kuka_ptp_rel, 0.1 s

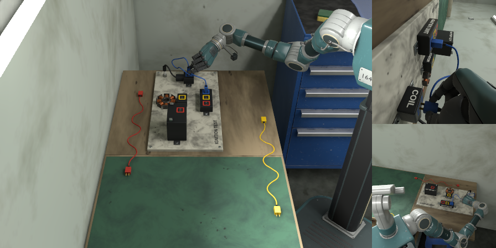R joints -29 32 77 73 101 -75 -140, 206 -700 68, 63 -56 -54, 71 69 12, 5, tips 12 33 124, 15 60 126, 7 45 62, -10 43 56, -22 42 51. Torso joints 739. Base. Camera 1327 398 1096, -54 -54 -65, -71 71 -1

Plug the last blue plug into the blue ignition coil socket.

PTP_REL {A1 0.07, A2 0.11, A3 -0.05, A4 -0.36, A5 0.02, A6 -0.06, A7 -0.12}
GRIP(0.0)
SET_thumb({thumb_x 0.5, thumb_y 3.1, thumb_z -1.7})
SET_index({index_x 1.0, index_y -2.7, index_z -1.9})
